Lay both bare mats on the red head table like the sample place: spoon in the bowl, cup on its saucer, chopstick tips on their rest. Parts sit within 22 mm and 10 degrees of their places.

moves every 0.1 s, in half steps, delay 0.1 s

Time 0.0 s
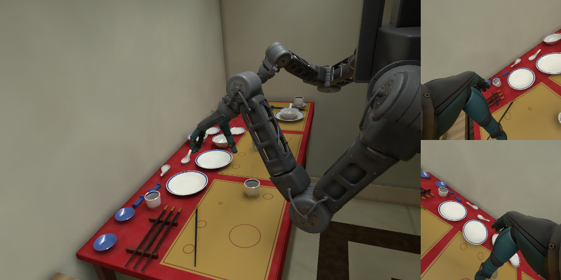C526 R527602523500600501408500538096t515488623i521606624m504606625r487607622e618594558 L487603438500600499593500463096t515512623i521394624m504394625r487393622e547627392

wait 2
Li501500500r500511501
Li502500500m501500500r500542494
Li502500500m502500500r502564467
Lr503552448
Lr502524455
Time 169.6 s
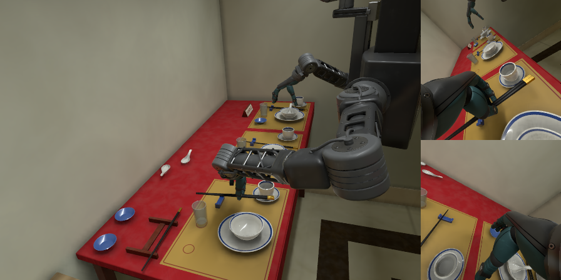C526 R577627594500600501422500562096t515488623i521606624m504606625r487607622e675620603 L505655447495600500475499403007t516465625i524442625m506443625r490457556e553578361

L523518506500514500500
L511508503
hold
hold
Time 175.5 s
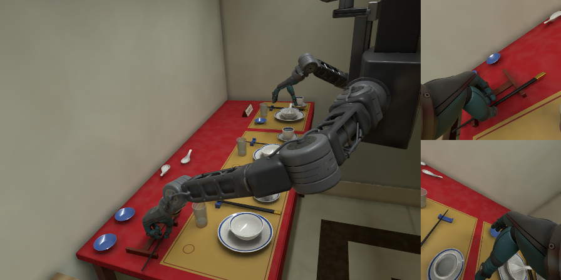C526 R577627594500600501422500562096t515488623i521606624m504606625r487607622e675620603 L439664417500600501595500468012t515466623i524438625m506439625r490460565e536581372

Li500499501
L500500500m500499500
Lt500495500i500505500m500505500
L500502500i500506500
Li500506500m500505500
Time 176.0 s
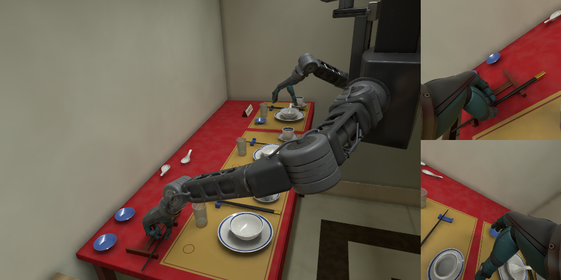C526 R577627594500600501422500562096t515488623i521606624m504606625r487607622e675620603 L439665417500600500595500468011t515466624i524440626m506441626r490460566e536581372

L500502500t500496500i500506500m500506500
Lt500496500i500506500m500505500
Lt500499500i500503500m500501500
Lt500495498i499502498m500501498r500500499
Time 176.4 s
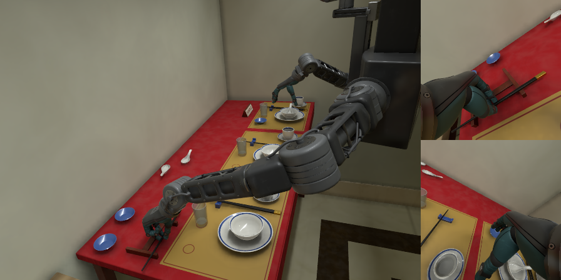C526 R577627594500600501422500562096t515488623i521606624m504606625r487607622e675620603 L439665417500600501595500468003t515463625i524446626m507446626r490460566e536582373

Lt501490496i499504497m499503497r500500497
L500498500t501488495i499505497m499505497
L500488500t501489496r500500497
L500478500r500500497
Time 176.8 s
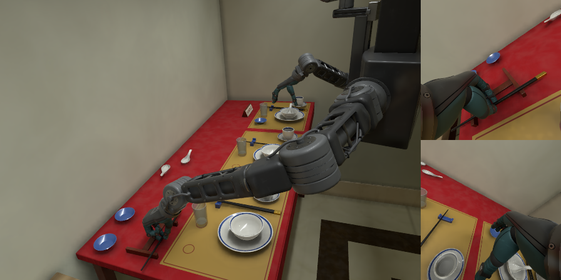C526 R577627594500600501422500562096t515488623i521606624m504606625r487607622e675620603 L439665417500600500595500468002t515462624i524446625m506445625r490460564e536582373

L500468500i498506498
L504460505498502501500r500500497
L511450516500504500500
L524450535500510500500r500499497
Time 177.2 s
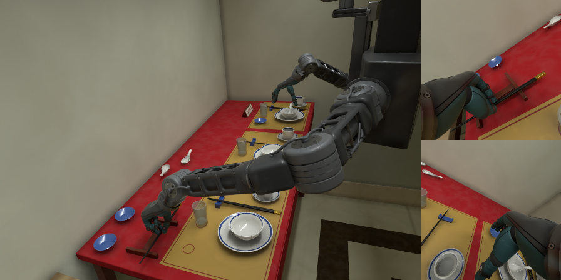C526 R577627594500600501422500562096t515488623i521606624m504606625r487607622e675620603 L440658417500600500595500468002t515462624i524445625m506445625r490460560e538580371

L542458559500518500500
L558468579498524501500
L567474589498526501500r500499498e512500490
L568474591500528500500e504504493
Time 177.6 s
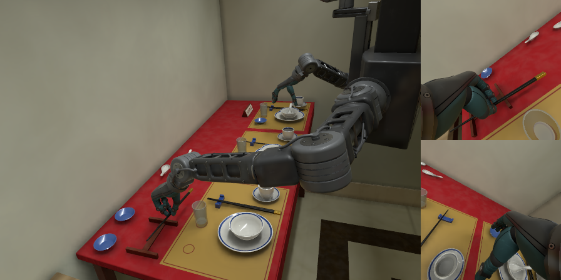C526 R577627594500600501422500562096t515488623i521606624m504606625r487607622e675620603 L448650430499600499590500456002t515462624i523445625m506445625r490459558e541578369

L568474591500528500500
L568472591500528500500r500499499
L568476593499528498500
L568476593499528498500
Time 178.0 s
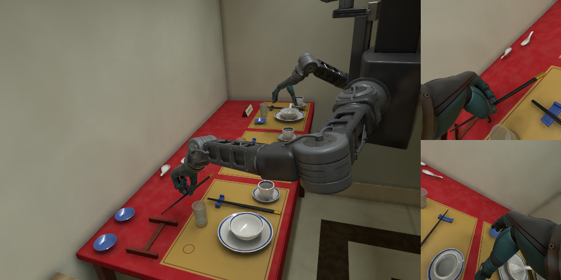C526 R577627594500600501422500562096t515488623i521606624m504606625r487607622e675620603 L462645448499600499580500440002t515462624i523445625m506445625r490457556e542579368

L568480593500528500500
L568486593500528500500
L568492593500528500500
L568494593500528500500
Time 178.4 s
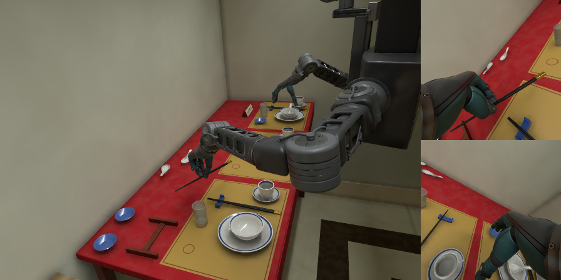C526 R577627594500600501422500562096t515488623i521606624m504606625r487607622e675620603 L474642464499600499569500427002t515462624i523446625m506445625r490457556e538580371

L570498592500530500500
L570500592500530500500
L570500592500528500500
L568500593500528500500e451512556
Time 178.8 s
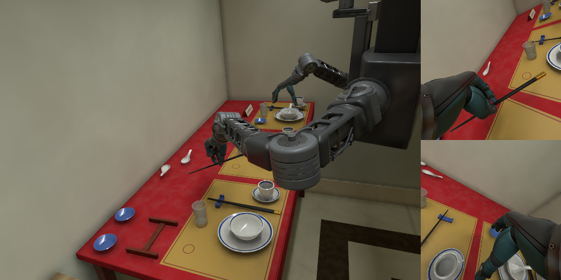C526 R577627594500600501422500562096t515488623i521606624m504606625r487607622e675620603 L488641483498600499552500415002t515462624i523446625m506445625r490457556e530582378

L568500593500528500500
L569500595500528500500
L570502592500528500500
L570500592500528500500
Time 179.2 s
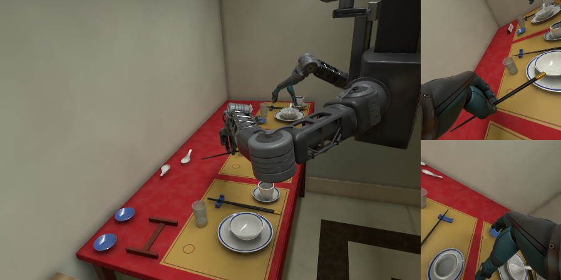C526 R577627594500600501422500562096t515488623i521606624m504606625r487607622e675620603 L504641504498600499533499406002t515462624i523446625m506445625r490457556e521585390

L570500592501528502500e459510582
L568500593501528502500
L568500593500528500500
L568500593500528500500
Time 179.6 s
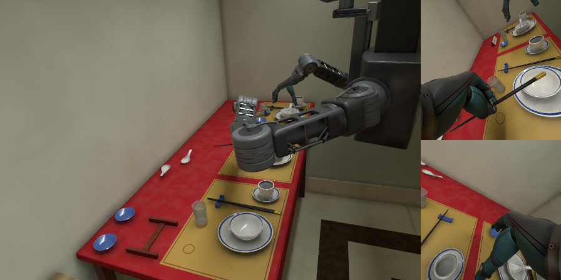C526 R577627594500600501422500562096t515488623i521606624m504606625r487607622e675620603 L517641522497600499514499401002t515462624i523446625m506445625r490457556e513588407

L570500592502530499500
L568502591502528501500
L567506589501526502500e492506602
L564512586501526502500
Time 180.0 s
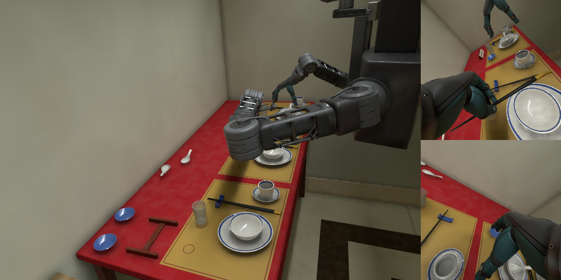C526 R577627594500600501422500562096t515488623i521606624m504606625r487607622e675620603 L531642541497600500494500400002t515462624i523446625m506445625r490457556e509591427

L560522580500526500500
L557538575502524499500
L556552571502522499500
L550558567502520501500
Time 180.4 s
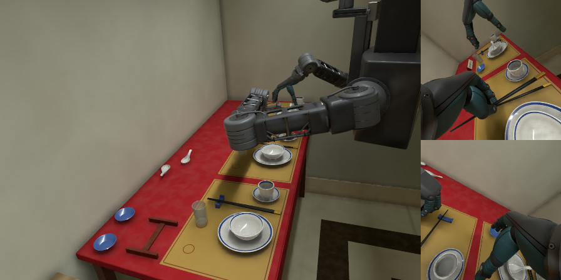C526 R577627594500600501422500562096t515488623i521606624m504606625r487607622e675620603 L543647557496600501477500403002t515462624i523446625m506445625r490457556e510594446

L544560558500518500500e522524569
L532550545500514500500
L521536529500508500500
L511520516502504501500
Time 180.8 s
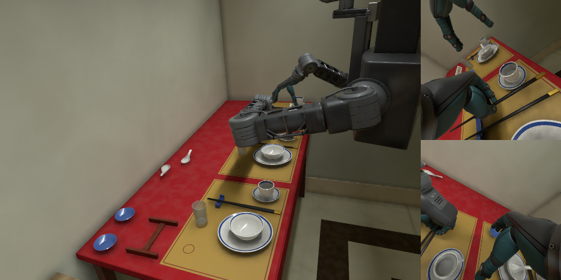C526 R577627594500600501422500562096t515488623i521606624m504606625r487607622e675620603 L551658568496600501466500406002t515462624i523446625m506445625r490457556e514599460

L506508507
hold
hold
L499512498
L499526498
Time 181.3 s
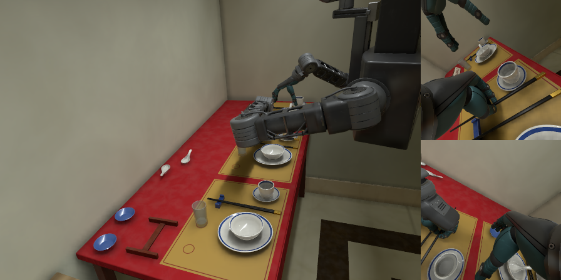C526 R577627594500600501422500562096t515488623i521606624m504606625r487607622e675620603 L552660569496600502465500406002t515462624i523446625m506445625r490457556e515601462

L499540498498498501500
L499540498
L502530499
L502518499
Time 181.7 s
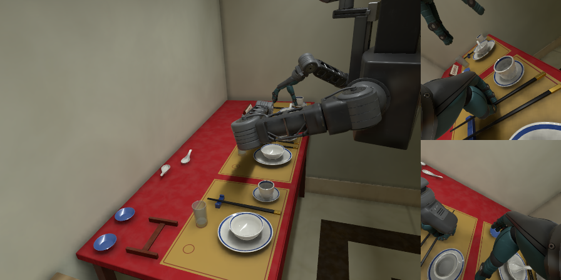C526 R577627594500600501422500562096t515488623i521606624m504606625r487607622e675620603 L552665569495600501466500406002t515462624i523446625m506445625r490457556e516604462

L500508500
hold
hold
Lt500493498i499505499m500503499
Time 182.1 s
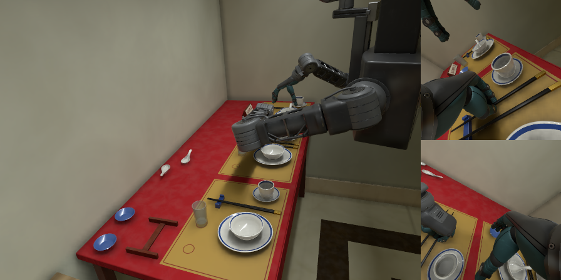C526 R577627594500600501422500562096t515488623i521606624m504606625r487607622e675620603 L552668569495600501466500406001t515462624i523446625m506445625r490457556e516605462

Lt500498499i500502499m500501499
Lt500501500i500499500m500499500
Lt500503500i500496500m500497500
Lt500503500i500496500m500496500
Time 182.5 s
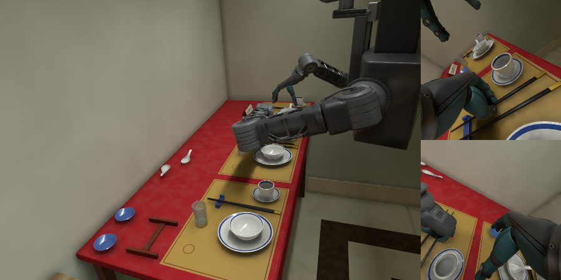C526 R577627594500600501422500562096t515488623i521606624m504606625r487607622e675620603 L552668569495600501466500406004t515463624i524445625m506444625r490457556e516605462

hold
Lt500501500i500497500
Li500497501
L500498500i500497501
L500484500t500499500i500497501
